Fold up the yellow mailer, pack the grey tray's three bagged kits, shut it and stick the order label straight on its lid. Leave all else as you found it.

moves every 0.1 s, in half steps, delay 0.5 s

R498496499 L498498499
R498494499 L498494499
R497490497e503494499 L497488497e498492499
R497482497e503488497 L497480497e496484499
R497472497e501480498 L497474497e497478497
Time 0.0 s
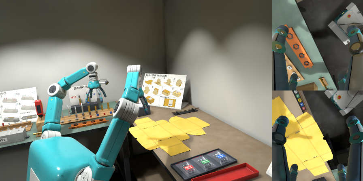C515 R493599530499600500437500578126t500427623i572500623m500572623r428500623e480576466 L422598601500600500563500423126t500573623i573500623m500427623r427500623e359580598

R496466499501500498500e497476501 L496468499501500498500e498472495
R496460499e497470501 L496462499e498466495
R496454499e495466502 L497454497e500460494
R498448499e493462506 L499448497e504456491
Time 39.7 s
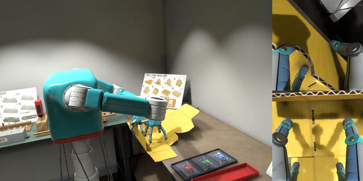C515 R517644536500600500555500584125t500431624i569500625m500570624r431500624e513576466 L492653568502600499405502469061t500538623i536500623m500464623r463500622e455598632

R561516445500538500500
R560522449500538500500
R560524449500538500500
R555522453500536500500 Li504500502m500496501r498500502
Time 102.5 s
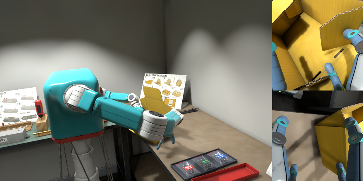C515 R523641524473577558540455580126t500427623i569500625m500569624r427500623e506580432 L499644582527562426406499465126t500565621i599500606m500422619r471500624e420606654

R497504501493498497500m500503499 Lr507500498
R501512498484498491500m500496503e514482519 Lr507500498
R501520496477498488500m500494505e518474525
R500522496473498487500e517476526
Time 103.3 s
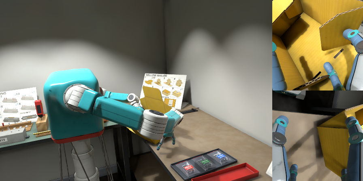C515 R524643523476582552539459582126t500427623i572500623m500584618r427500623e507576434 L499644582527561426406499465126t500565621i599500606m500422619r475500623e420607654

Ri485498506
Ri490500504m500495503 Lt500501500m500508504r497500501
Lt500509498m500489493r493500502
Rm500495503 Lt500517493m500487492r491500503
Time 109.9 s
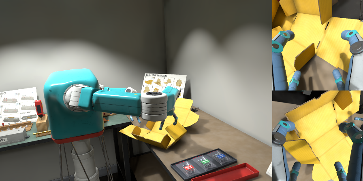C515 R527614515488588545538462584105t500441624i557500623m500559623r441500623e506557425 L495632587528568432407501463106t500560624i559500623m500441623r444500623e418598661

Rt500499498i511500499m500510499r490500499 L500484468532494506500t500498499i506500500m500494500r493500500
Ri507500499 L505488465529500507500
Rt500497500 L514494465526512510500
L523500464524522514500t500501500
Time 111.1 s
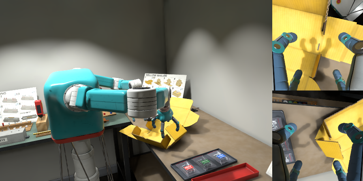C515 R526614497507594533537466587100t500443623i556500623m500557623r443500623e497550413 L501627567511599487403508479100t500557623i556500623m500444624r444500624e460584636

R497496501
hold
hold
hold
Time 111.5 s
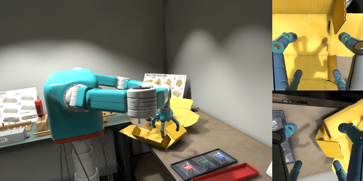C515 R526614497507594533537466587100t500443623i556500623m500557623r443500623e497550413 L508630560500600499400500495100t500557623i556500623m500444624r444500624e468580621

hold
L496496499
hold
L496496499
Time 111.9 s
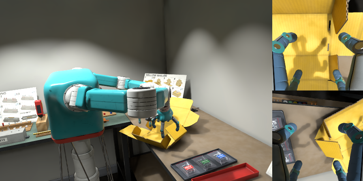C515 R526614497507594533537466587100t500443623i556500623m500557623r443500623e497550413 L508630560500600499400500495100t500557623i556500623m500444624r444500624e468580621

hold
hold
L514524503
L528552505
L523568503
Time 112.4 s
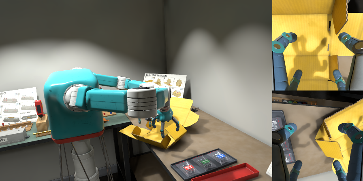C515 R526614497507594533537466587100t500443623i556500623m500557623r443500623e497550413 L507630560500600499400500495100t500557623i556500623m500444624r444500624e468580621

L510568502
L502566501e494526489
L500560500
L498548499
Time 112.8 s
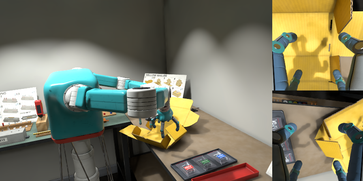C515 R526614497507594533537466587100t500443623i556500623m500557623r443500623e497550413 L511636560500600499400500495100t500557623i556500623m500444624r444500624e468582620

L498534499
L497516501
hold
Li501500500
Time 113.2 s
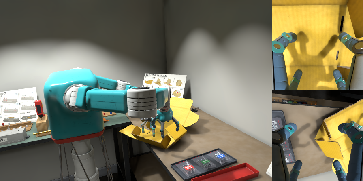C515 R526614497507594533537466587100t500443623i556500623m500557623r443500623e497550413 L512650561500600499400500495100t500557623i556500623m500444624r444500624e467588617

hold
L497516503501502503500
L493516508501516503500m500500499
L488516513499530502500
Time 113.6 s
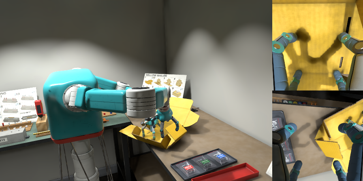C515 R526614497507594533537466587100t500443623i556500623m500557623r443500623e497550413 L512653560501600499400501495100t500557623i556500623m500443623r443500623e466590616

L486516514499538502500
L487514516499538502500
L489514517499538502500m500500501
L490514515500540500500
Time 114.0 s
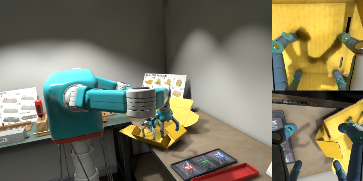C515 R526614497507594533537466587100t500443623i556500623m500557623r443500623e497550413 L512653560501600500400501499101t500557623i557500623m500443623r443500623e466590617

L488514513498540499500i497500501r496500501
L489516511497538501500i496500501
L493516508499528502500r494500500
L497516507499516502500i496500501m500502500r493500500
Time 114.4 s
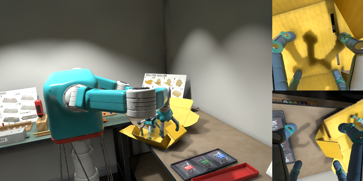C515 R526614497507594533537466587100t500443623i556500623m500557623r443500623e497550413 L509653562500600500404500528102t500557623i559500623m500442623r447500623e466589619

Li495500501r492500500
hold
Lr491500501
Li495500502m500502501
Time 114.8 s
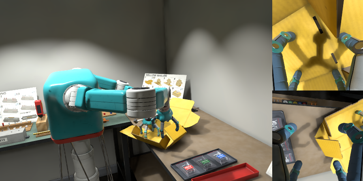C515 R525614497507594533537466587100t500443623i556500623m500557623r443500623e497550413 L508653563501600500411501546102t500557623i559500623m500442623r447500623e465588622

R508500501497502501500 Li494500501m500502500r490500500
R547510502488508504500 Li495500501m500501500r490500500
R588522505475514507500 Li495500501m500499500r489500499
R607528507470516510500
R609528507470516511500e554514595 Lr489500499
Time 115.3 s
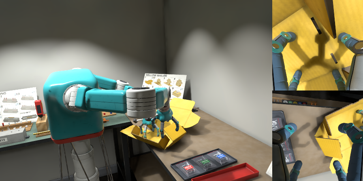C515 R525614497507594533537466587100t500443623i556500623m500557623r443500623e497550413 L507653563501600500412501548100t500557623i558500623m500443623r446500623e465588622

R603530511470518510500e551514609 Lr488500499
R599534521472518506500
R588542538479518498500 L501516509
R576548552486520492500 Lr487500499
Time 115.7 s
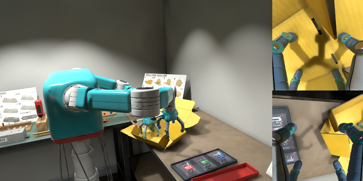C515 R538617497506597522544478587100t500443623i556500623m500557623r443500623e505553425 L507653563501600500413501548100t500557623i557500623m500444623r445500624e465588622

R563548558489520489500 Lr487500498
R556546559492518488500 Lr487500498
R546540553495514491500
R527528541496508494500 Lr487500498
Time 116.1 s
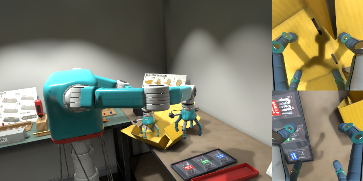C515 R560625500501600501556499583100t500443623i556500623m500557623r443500623e514558449 L507653563501600500413501549100t500557623i557500623m500443623r445500623e465588622

R516520530496506494500 Li497500501
R515518528496506494500 Lr486500498
R510520528498506495500e466524596
R494524536498504495500e472520571 Li498500501
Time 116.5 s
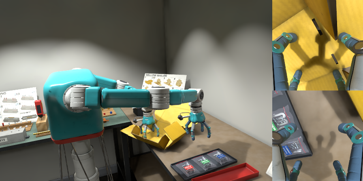C515 R573635511506600493567501574100t500443623i556500623m500557623r443500623e514567474 L507653563501600500413501549101t500557623i556500623m500443623r444500623e465588622

R473532545495502496500e486516518
R471524534495500496500e507508477
R480510507e519496452 Lt500499500i499500501
R479500483500504500500 Lr486500498
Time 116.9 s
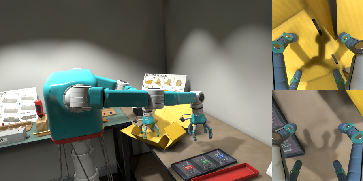C515 R576640518509599490570500571100t500443623i556500623m500557623r443500623e509572491 L507653563501600499413501549101t500557623i556500623m500443623r444500623e465588622

R467500465500510500500
R462498461499514502500 Lr486500497
R459500462499514502500 Lt500501500i500500501r486500497
R458500466499512502500 Li499500500
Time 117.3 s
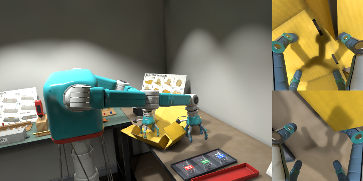C515 R572645525512598488571500570100t500443623i556500623m500557623r443500623e509573489 L507653563501600499413501549101t500557623i555500623m500443623r444500623e465588622

R456500465499512504500 Li499500500
R455500467497512503500 Lt500499500i499500500
R455500471497512503500e500486457
R455500473499512504500i502500500e500486461
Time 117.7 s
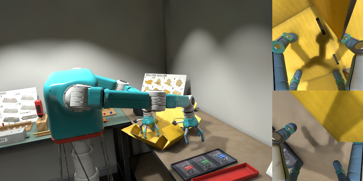C515 R565645518511598487577500564100t500443623i556500623m500557623r443500623e514570472 L508653563501600499414501551100t500556623i556500624m500443623r443500623e465588622

R454500475499512502500 Lr489500498
R466500482499506502500 Lr490500499
R483500493 Lt500497501
Ri503500500 Lr492500499
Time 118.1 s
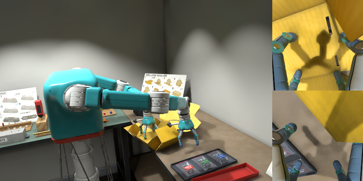C515 R556645511509598485583501556100t500443623i556500623m500557623r443500623e515568461 L507653563501600499414501551102t500558623i557500623m500443623r441500622e465588622

Lt500497500i498500501
Lr492500499
R500498500t500504500i499500499m500496500r504500500 Lt500495500i495500500m500503500r498500500
R517496485501500503500t500512499i490500499m500488500r512500500 Lt500489500i489500500m500506500r511500501
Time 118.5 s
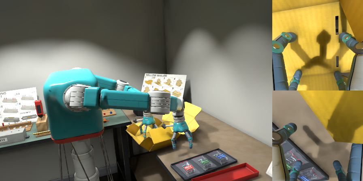C515 R548645507507598484587502550100t500443623i556500623m500557623r443500623e515566455 L507653563501600499414501551101t500558623i557500623m500443623r440500623e465588622

R531492465505502504500t500511499i489500499m500487500r513500500 Lm500505500r512500500
R513482447509498504500t500508500i488500500m500487500r512500500 Li494500500m500505500r512500500
R479476440511496504500t500504500i488500500m500489500r511500500 L498514506t500498501i493500501m500506501r507500501
R444472445511496504500t500504500i495500500m500495500r505500500 L497502501r507500501
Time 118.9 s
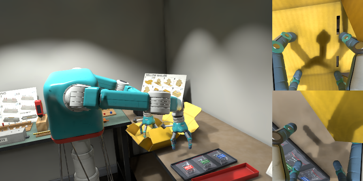C515 R548645507507598484587502550100t500443623i556500624m500557623r443500623e515566455 L507653563501600499414501551100t500557623i557500623m500443623r440500623e465588622

R424472454509496504500t500505500i495500500m500496500r505500500 L496488499r507500501
R411474464507498503500i496500500e472470426 L500484494500492500500t500498500i495500500
R404476472506500502500t500505500i497500500e474472442 L508484490500484500500i497500500m500504500r504500500
R400476475506500502500t500503500i496500500m500495500r505500500e473474448 L509496493500484500500t500502500i499500500m500500499r501500500
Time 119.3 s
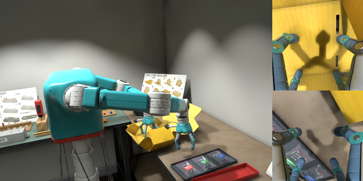C515 R550643498504599489587502550074t500455623i544500623m500543623r457500623e513564444 L508653564501600499413501550093t500552623i554500622m500445623r445500622e465588622

R399478477t500510498i485500497m500484496r516500496e473482450 L508508497500488500500t500490499i482500498m500517498r518500498e504504491
R404476481503500503500t500502500i496500500m500496500r504500500e474486457 L503516497t500499500i499500500m500502500r501500500
R406478488505500504500t500499501i503500501m500504501r495500501e477484465 L501520498t500492499i492500499m500510499r508500499
R416482509507500499500e491496490 L496518500t500501500i508500501m500494501r492500501
